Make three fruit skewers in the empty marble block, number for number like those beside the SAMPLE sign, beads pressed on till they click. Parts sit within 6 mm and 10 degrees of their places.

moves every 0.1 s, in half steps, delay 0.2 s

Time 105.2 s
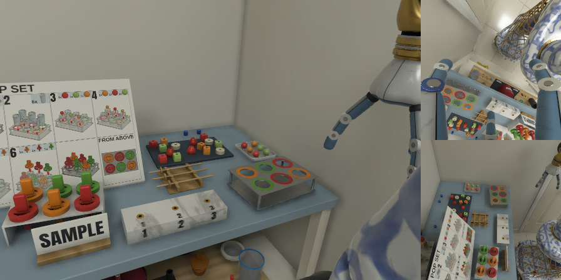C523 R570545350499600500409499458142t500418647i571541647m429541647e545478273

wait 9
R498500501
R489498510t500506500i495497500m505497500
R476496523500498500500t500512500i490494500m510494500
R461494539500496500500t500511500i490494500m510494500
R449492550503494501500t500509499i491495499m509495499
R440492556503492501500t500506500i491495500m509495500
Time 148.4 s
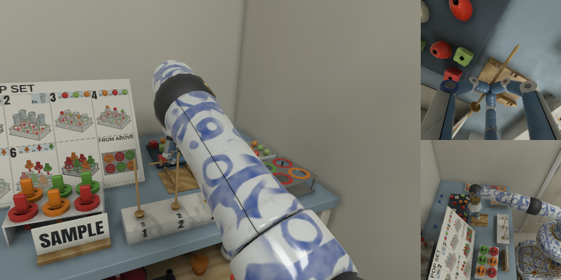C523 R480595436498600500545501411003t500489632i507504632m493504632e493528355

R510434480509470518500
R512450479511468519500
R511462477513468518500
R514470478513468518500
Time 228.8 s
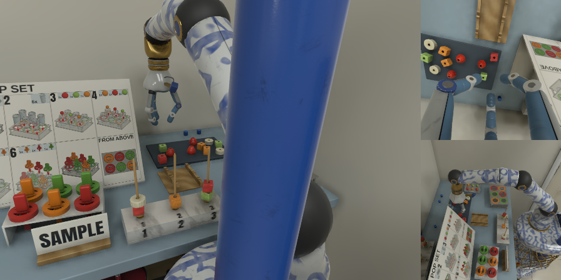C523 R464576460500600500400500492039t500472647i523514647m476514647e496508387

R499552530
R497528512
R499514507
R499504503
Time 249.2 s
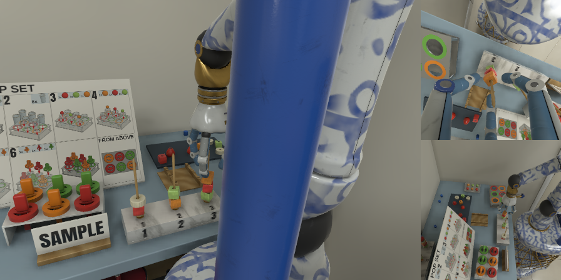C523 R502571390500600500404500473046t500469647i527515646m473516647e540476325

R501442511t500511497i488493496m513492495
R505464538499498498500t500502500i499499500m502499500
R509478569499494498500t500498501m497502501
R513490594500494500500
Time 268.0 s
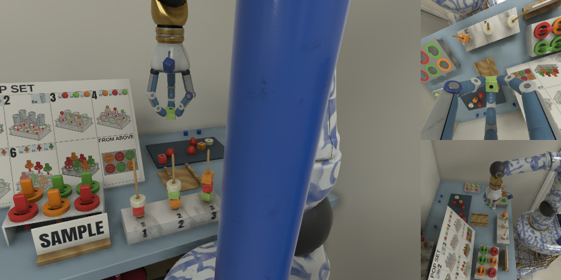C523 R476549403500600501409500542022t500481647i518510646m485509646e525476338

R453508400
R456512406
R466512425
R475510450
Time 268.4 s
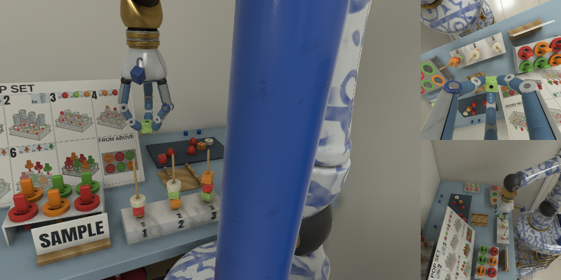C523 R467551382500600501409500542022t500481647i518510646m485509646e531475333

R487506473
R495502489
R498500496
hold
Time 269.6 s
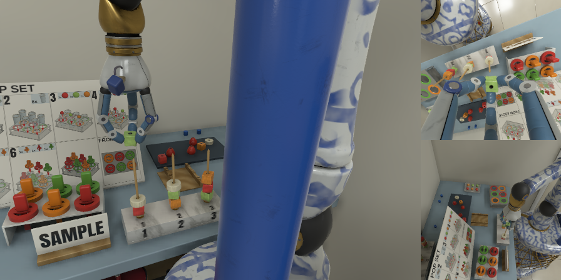C523 R464552375500600500409500542022t500481647i518510646m485509646e532475332

R504530498
R502528499
R500530500
R502546499
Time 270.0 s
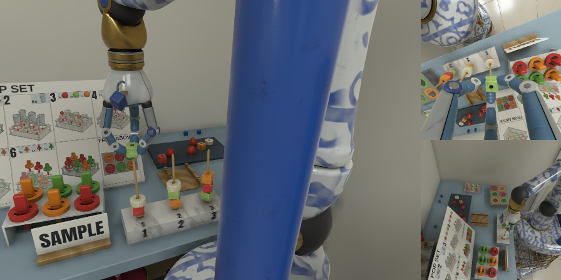C523 R465559374500600500409500542022t500481647i518510646m485509646e531475332

R503564501
R503576501
R503576501
R502562499
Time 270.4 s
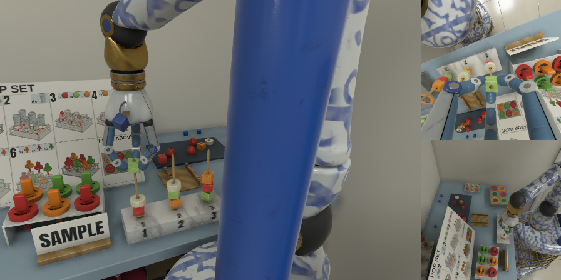C523 R465571375501600500409500542022t500481647i518510646m485509646e527476334

R502542499t500503499i497497499
R502520499t500501499i499499499m500499500
R500506500t500499500i501500500m499500500
Rt500499500i501500500m499501500
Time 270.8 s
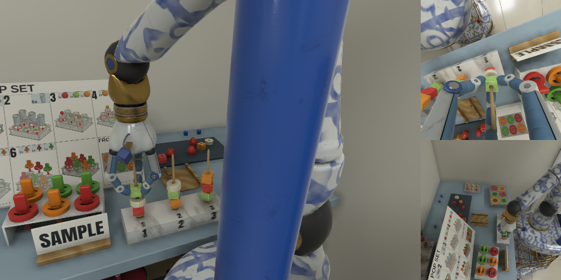C523 R466582374501600500409500542022t500481647i518510647m485509646e523476336

R500500500t500498500i502501500m498502500
Rt500498500i502501500m497502500
Rt500494500i505503500m494503500
Rt500491500i507504500m491505501
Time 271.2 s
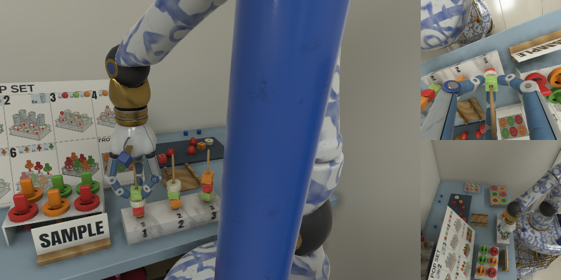C523 R466583374500600500409500542026t500478647i520511647m484510646e522476336

hold
Ri503502500m495503501
hold
hold
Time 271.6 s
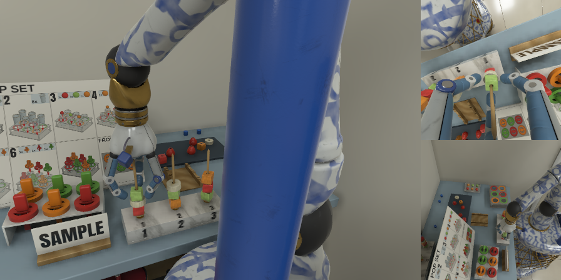C523 R466583374500600500409500542043t500470647i526515647m476514646e523476336

hold
Rm499500500
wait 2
R500476500
R501448502
R503418501
R500404500
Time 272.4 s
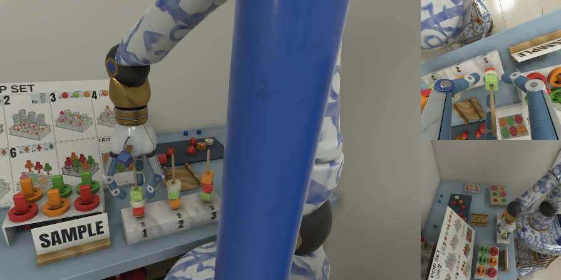C523 R465579374500600500409500542045t500469647i526515647m474515647e525476335

R500412500
R503434505t500503500i498499500m502499500
R510458529t500506498i494496498m507496498
R519476557500500500500t500503500i498499500m502499500
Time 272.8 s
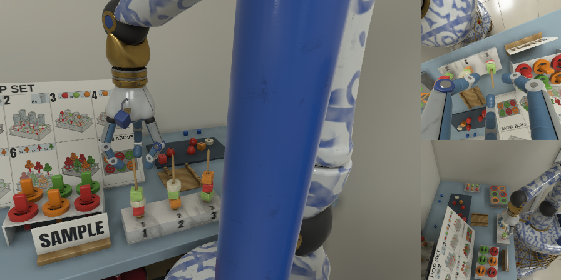C523 R466561375500600501409499542045t500469647i526515647m474515647e532475332

R527486583502500499500t500506499i493496498m507496498
R535490599t500499501i501501501m498501501
R537496607
R538500609504500500500m497502501
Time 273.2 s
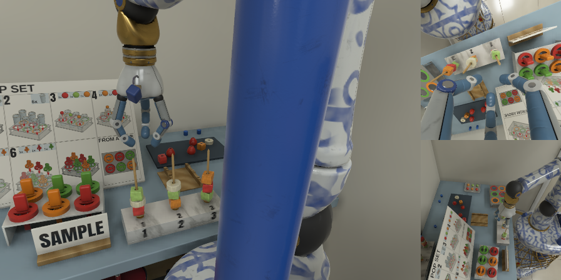C523 R470556388500600501409499542033t500475646i521512645m479512646e528476335

R538502609
R538504609e450512543
R538506609
R535508608504500500500
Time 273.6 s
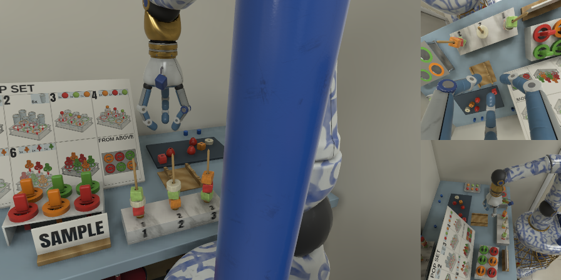C523 R477556410499600502409499542038t500473647i523514647m476513647e519477343

R538512609
R538516609504500500500
R535522608
R534524606504500500500
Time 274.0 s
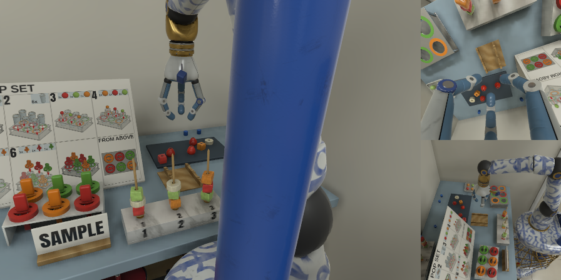C523 R485558433499600503409498542039t500473647i523514647m476514647e509483357

R536530605504500500500
R535534603
R534542601504500500500
R532550598
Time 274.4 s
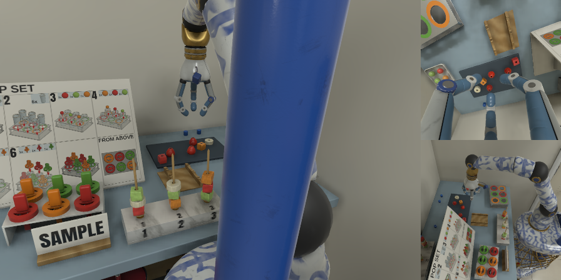C523 R492564455499600504409498542039t500473647i523514647m476514647e504493375

R530558594
R529566591504500500500
R524576582
R521582570
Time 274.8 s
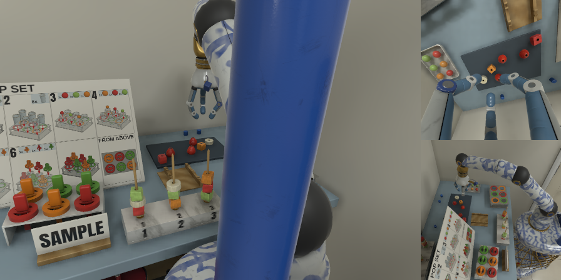C523 R499574475500600505409498542039t500473647i523514647m476514647e506509393

R516570550
R509550531504500503500
R502526517
R502512508
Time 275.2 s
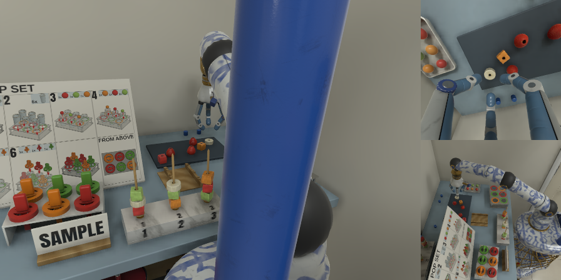C523 R503589488500600506409497542039t500473647i523514647m476514647e510523404

hold
R500500500
hold
hold
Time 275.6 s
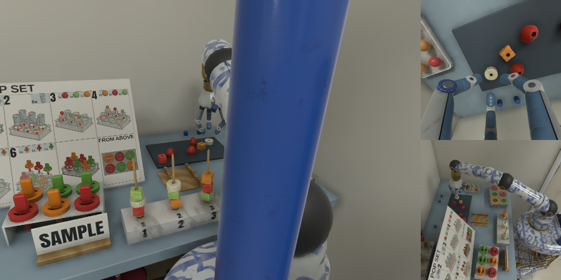C523 R503592490499600507409496542039t500473647i523514647m476514647e510524404

hold
R500514500
R500528500499500498500
R500538500
R499540498
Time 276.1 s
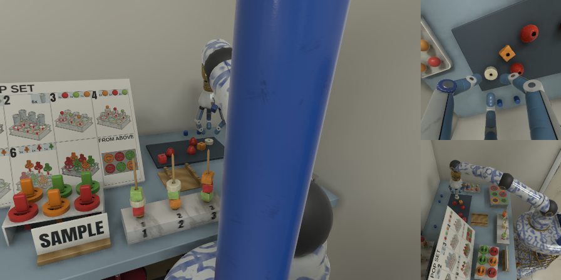C523 R503595490499600507409496542039t500473647i523514647m476514647e510525405

R499534498
R500522500
R498510501
hold
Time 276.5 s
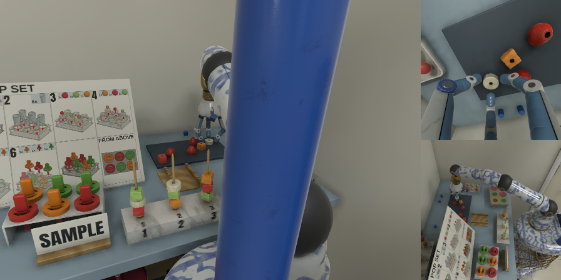C523 R503601490500600506409497542039t500473647i523514647m476514647e509527405

R500500500
Rt500504500i498498500m502499500
Rt500506500i496497500m504498500
R500500500t500506500i496497500m504498500
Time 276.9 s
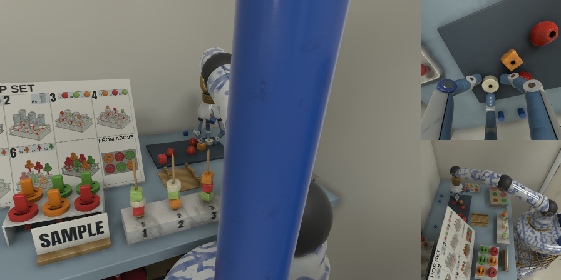C523 R503602490500600507409497542039t500473647i523514647m476514647e509527405

Rt500506500i495498500m504498500
Rt500506500i495498500m504497500
Rt500502499i498499499m502499499
Rt500503498i496497498m505497498
